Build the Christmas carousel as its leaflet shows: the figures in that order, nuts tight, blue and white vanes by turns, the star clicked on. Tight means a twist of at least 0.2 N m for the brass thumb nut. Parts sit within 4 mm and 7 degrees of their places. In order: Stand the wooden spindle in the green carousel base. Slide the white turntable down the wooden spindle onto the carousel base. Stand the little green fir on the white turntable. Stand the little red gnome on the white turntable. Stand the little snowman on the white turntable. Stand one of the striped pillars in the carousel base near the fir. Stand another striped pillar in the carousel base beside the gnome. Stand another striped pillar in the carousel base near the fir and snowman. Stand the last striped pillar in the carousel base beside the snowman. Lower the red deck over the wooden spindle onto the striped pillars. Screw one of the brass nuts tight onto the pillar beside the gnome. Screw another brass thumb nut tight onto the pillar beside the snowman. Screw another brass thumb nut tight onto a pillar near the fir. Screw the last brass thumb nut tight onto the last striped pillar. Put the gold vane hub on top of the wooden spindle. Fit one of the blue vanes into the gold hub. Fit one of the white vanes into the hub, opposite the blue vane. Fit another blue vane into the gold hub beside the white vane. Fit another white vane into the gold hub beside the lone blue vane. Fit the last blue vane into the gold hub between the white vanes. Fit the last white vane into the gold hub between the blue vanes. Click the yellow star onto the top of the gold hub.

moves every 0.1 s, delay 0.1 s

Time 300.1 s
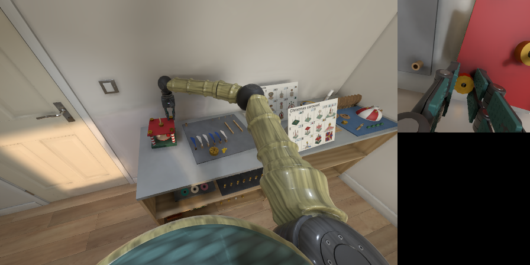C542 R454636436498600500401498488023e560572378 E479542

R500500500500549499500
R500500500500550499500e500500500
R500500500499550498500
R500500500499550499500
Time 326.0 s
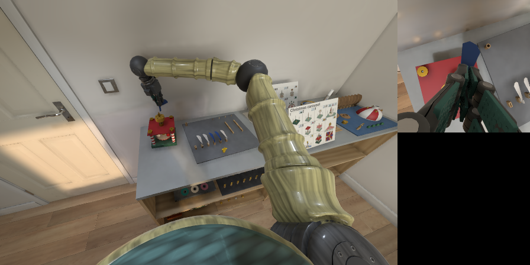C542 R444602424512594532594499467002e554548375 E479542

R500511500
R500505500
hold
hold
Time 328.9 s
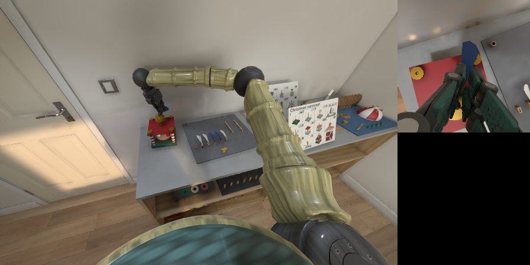C542 R444613424512594533594500466008e553554376 E479542

R502487498500499500500
R508478496500497500510
R523487490500493500500
R538502485500489500500e547504498
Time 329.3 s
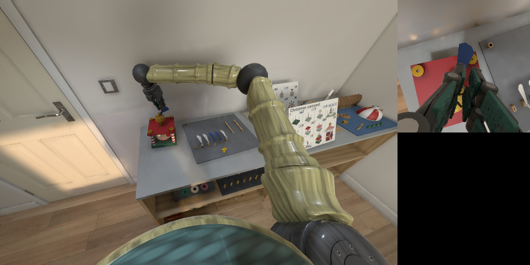C542 R446607423511593534595500470014e556551376 E479542

R544513483499487500500
R544519483499487500500
R542521482499488500500
R541522481499488499500
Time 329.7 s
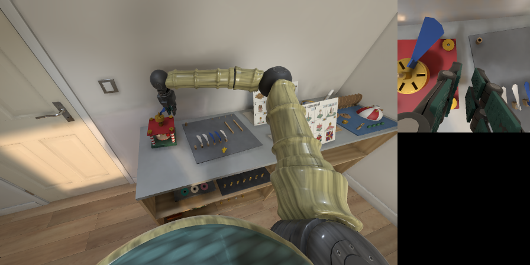C542 R467614414503593536600500491018e583554373 E479542

R541523482499487499500
R542524483499488500500e549517486
R541524483499488500500e549519484
R540525482499488500500
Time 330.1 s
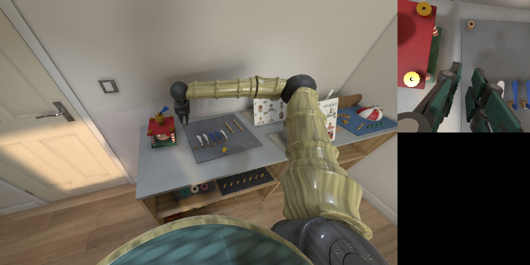C542 R483623408498593535600500507018e600559369 E479542

R538526483499488500500
R536528484499489500500
R532530486499491500500
R526530489499492500500
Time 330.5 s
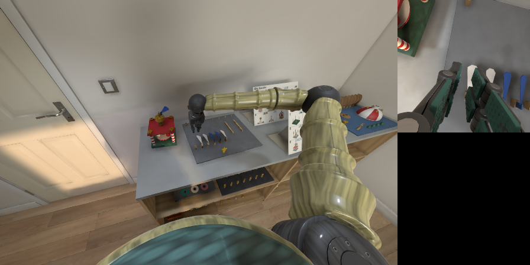C542 R500635401491594534597500525018e619566360 E479542

R518528492499494500500e520515488
R511525494e512514493
R505519497500499500500e503508498
R501513499e500506500
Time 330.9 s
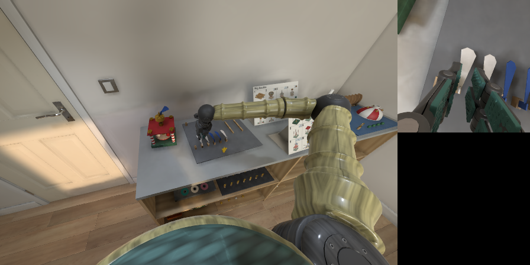C542 R507647398489594533595500531018e629571354 E479542

R500507500
hold
hold
hold
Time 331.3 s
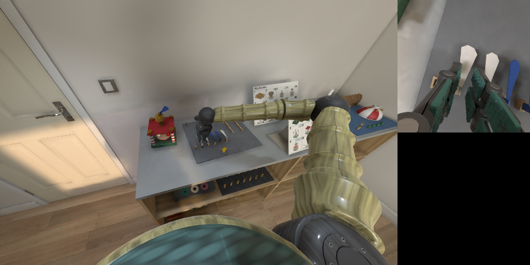C542 R507649398489594533595500532018e629573354 E479542

R499506499
R500513499500500499500
R500513500
R499509500
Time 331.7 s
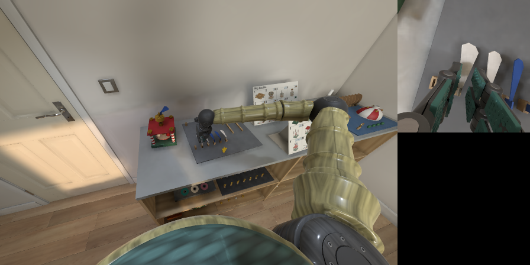C542 R507653398490594533595499532018e628574355 E479542

R499504499
R500500499500500500482
hold
hold
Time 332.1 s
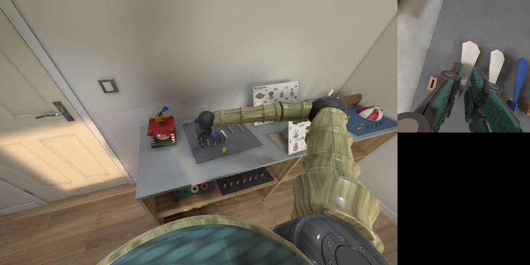C542 R507655398489594533595500532006e628574355 E479542

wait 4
R499499500
R499496500
R499485500
R499471500
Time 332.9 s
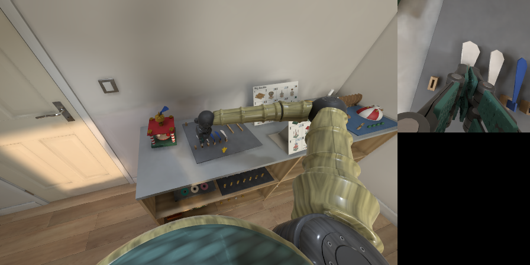C542 R507654398490594532595500532002e628574355 E479542

R498458500500502500500e502487498
R496450500500506500500
R492448501500513500500
R487449503500520499500
